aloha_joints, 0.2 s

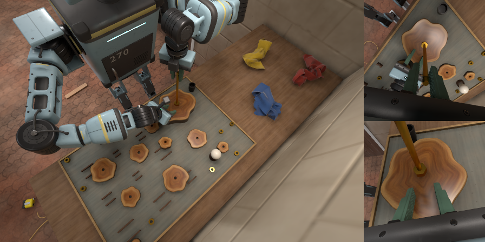R joints 101 37 -100 112 -74 39 -38, 395 -1 68, -11 70 -71, 99 16 1, 36. L joints 121 21 -77 107 -73 103 -151, 384 47 266, 1 0 -100, 87 50 1, 20. Torso joints 475. Base. Camera 706 -228 794, -29 29 -91, 64 76 4
[2.107, 0.367, -1.351, 1.860, -1.278, 1.790, -2.642, 0.18, 1.758, 0.653, -1.751, 1.953, -1.293, 0.681, -0.662, 0.33, 0.475, 0.000, 0.000, 0.000]

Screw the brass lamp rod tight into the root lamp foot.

[2.169, 0.376, -1.409, 1.857, -1.241, 1.746, -2.301, 0.18, 1.765, 0.651, -1.759, 1.958, -1.310, 0.677, -0.645, 0.33, 0.474, 0.000, 0.000, 0.000]
